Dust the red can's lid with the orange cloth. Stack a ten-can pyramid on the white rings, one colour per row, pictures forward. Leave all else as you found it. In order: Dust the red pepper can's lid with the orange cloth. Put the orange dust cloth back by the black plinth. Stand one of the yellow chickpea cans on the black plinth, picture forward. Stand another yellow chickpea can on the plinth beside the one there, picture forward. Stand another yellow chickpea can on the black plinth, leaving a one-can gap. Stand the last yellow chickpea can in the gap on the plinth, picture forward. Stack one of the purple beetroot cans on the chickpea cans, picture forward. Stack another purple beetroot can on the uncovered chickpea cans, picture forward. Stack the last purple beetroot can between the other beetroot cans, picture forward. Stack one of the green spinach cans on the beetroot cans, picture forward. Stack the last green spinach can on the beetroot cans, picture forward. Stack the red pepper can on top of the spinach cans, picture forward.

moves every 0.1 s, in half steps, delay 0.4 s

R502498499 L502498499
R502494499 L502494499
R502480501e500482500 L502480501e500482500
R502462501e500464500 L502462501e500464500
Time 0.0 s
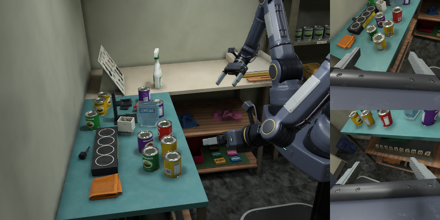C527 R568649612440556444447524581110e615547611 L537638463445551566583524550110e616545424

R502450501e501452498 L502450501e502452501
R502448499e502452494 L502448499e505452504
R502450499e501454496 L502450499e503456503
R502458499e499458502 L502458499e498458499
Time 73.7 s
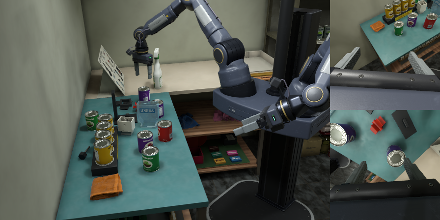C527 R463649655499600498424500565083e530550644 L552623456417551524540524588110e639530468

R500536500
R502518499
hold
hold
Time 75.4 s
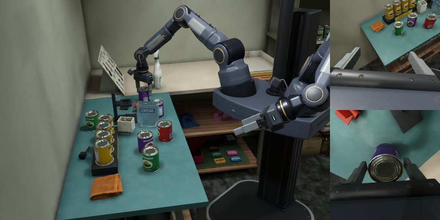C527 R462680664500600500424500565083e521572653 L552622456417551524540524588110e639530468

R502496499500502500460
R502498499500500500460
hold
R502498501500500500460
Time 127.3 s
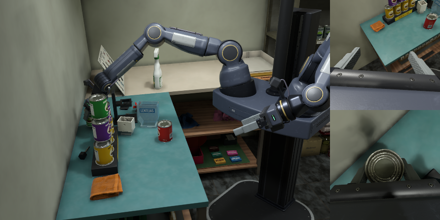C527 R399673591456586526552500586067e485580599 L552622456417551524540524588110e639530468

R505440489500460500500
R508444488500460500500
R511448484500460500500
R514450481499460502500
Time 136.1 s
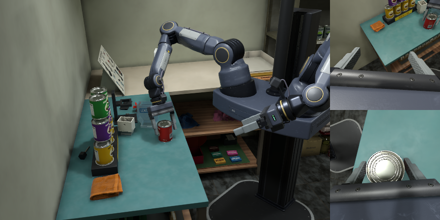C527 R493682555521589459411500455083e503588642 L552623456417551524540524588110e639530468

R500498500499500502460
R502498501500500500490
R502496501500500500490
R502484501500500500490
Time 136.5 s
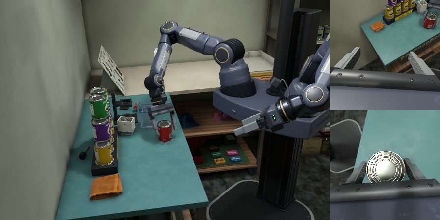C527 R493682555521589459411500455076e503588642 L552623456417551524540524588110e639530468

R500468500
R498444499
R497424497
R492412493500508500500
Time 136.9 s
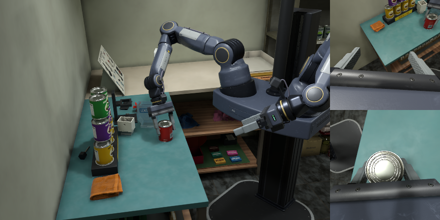C527 R493682555521589459411500455067e503588642 L552623456417551524540524588110e639530468

R484414491500518500500
R481426488500528500500
R479438486500534500500
R479448487499538502500
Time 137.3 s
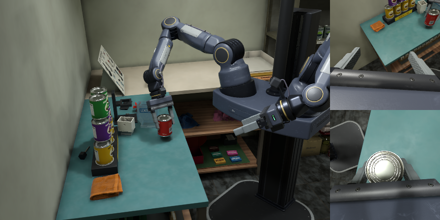C527 R493672555521589459411500455067e505581642 L552622456417551524540524588110e639530468

R480456490499538502500
R480462490500538500500
R480466490500538500500
R478466489500540500500
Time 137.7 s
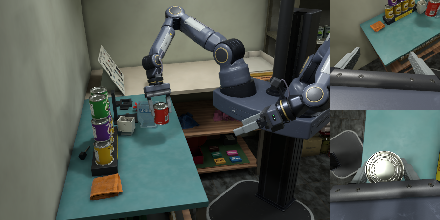C527 R489656552513589457404501472067e510569642 L552623456417551524540524588110e639530468

R480464490499540502500
R480464490499540502500
R479466492500538500500
R478466491500538500500
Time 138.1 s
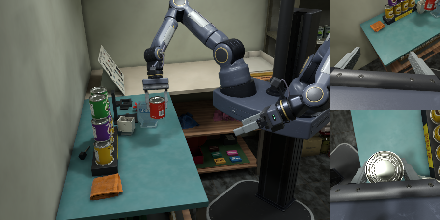C527 R484649550500589455400500500067e514558638 L552623456417551524540524588110e639530468

R478468491500538500500
R479466492500540500500
R479464492499540502500
R481466492499538502500
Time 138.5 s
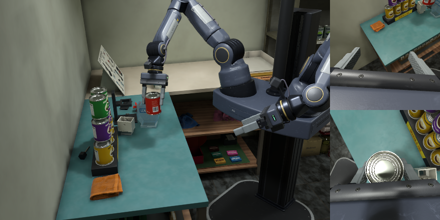C527 R479642548487589457404500528067e518547631 L552623456417551524540524588110e639530468

R481466492500538500500
R481466494500538500500
R481466494500538500500
R481466492500540500500
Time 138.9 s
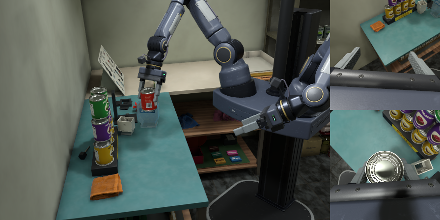C527 R474636546476589462416500554067e523537622 L552623456417551524540524588110e639530468

R481466492499540502500
R481468494499538502500
R481466494500538500500
R483468495500538500500
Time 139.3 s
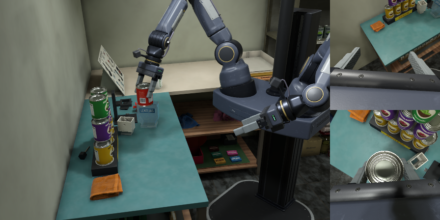C527 R470629544466589470434500575067e526531615 L552623456417551524540524588110e639530468

R483468495500540500500
R483466495500540500500
R481466494500540500500
R481468494499538502500
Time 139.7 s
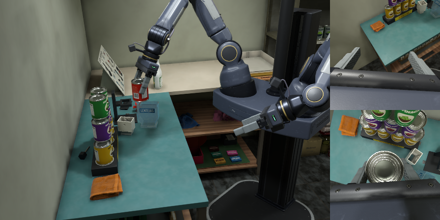C527 R465623543459589481458500591067e526530610 L552623456417551524540524588110e639530468

R479470494499538502500
R478470496500538500500
R476472495500540500500
R475474495499540502500
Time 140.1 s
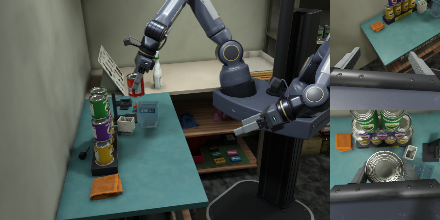C527 R461617542455589494485500599067e524530606 L552623456417551524540524588110e639530468

R475476495499538502500
R475478495500538500500
R472480496500538500500
R470482495500540500500
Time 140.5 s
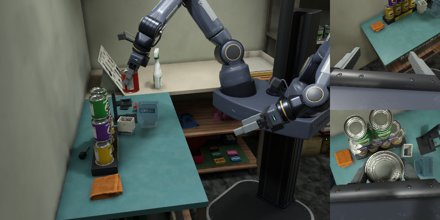C527 R456611540455589507514500599067e518533601 L552623456417551524540524588110e639530468

R470484497499540502500
R468486495499538502500
R464486496500538500500
R458488494500538500500
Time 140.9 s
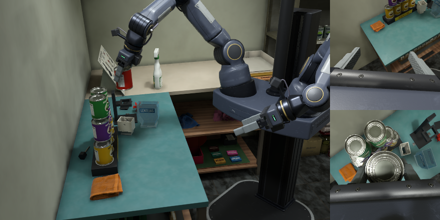C527 R450607539459589519541500591067e512536594 L552623456417551524540524588110e639530468

R450490493499536502500
R444494492499530502500
R440496493500522500500
R452500494500512500500
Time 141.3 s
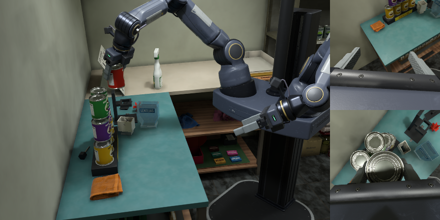C527 R443605538466589530565500576067e506542585 L552623456417551524540524588110e639530468

R463500497
R484496499
hold
hold
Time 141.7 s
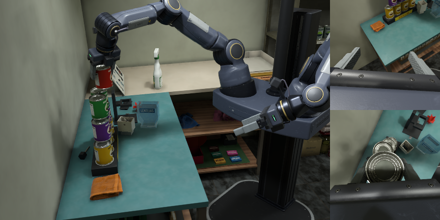C527 R431604536474589536580499560067e500552573 L552623456417551524540524588110e639530468

hold
R502506501
R502514501
R502520501
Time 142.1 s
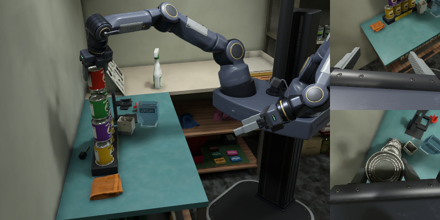C527 R426605535474589537581500558067e498556569 L552623456417551524540524588110e639530469

R504520501
R504518501
R503516503500500500516
R501508502
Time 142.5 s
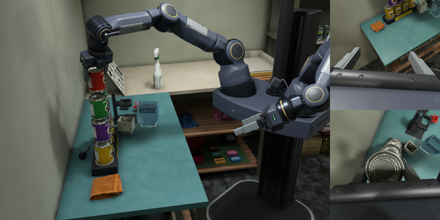C527 R426606535474589537581500558067e497556569 L552623456417551524540524588110e639530469

R502502501
hold
hold
hold
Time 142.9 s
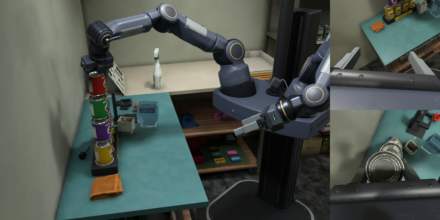C527 R426611535474589537581500558067e497557570 L552623456417551524540524588110e639530469

R502496501
R501484502
R504470501
R506446502
R512430501
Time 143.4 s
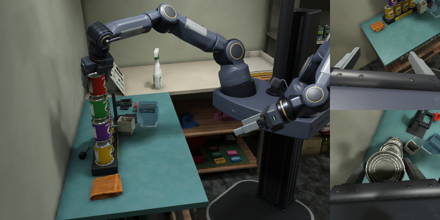C527 R426611535474589537581500558083e497557570 L552623456417551524540524588110e639530468

R524430505501494502500
R538438507505488506500
R550458508508480507500
R558476509510472507500
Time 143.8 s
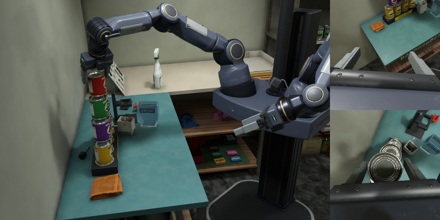C527 R426606535474589537581500558083e498556569 L552623456417551524540524588110e639530468

R562490508510466509500
R566496503509466511500
R568502495509466511500
R568504489509464511500
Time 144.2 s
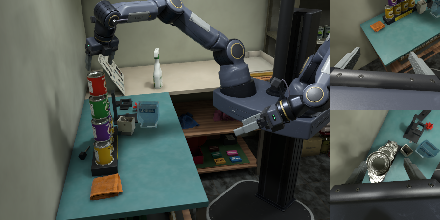C527 R433593536468587537576500565083e503547574 L552623456417551524540524588110e639530468

R565506486507464512500
R563506483505466512500
R564508481503474509500
R563508479504482507500
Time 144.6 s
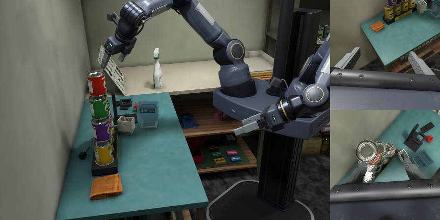C527 R446592536453581534558500581083e512536585 L552623456417551524540524588110e639530468

R549506483501490502500
R534504489
R520502496e494504498
hold
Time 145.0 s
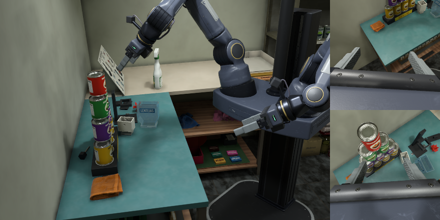C527 R459594533439575524537500593083e520530590 L552623456417551524540524588110e639530468

hold
hold
hold
hold
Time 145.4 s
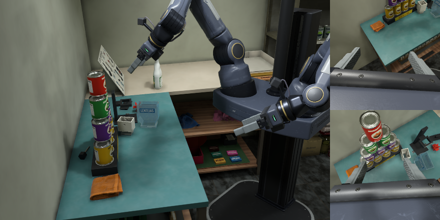C527 R467595530437574522533500594083e522529590 L552623456417551524540524588110e639530468

hold
hold
hold
hold
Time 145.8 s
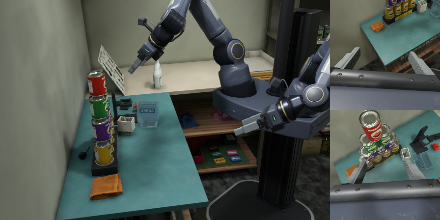C527 R467595530437575522533500594083e521530590 L552623456417551524540524588110e639530468

hold
hold
hold
hold
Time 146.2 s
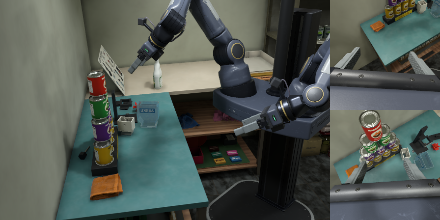C527 R467595530437575522533500594083e521530590 L552623456417551524540524588110e639530468

done
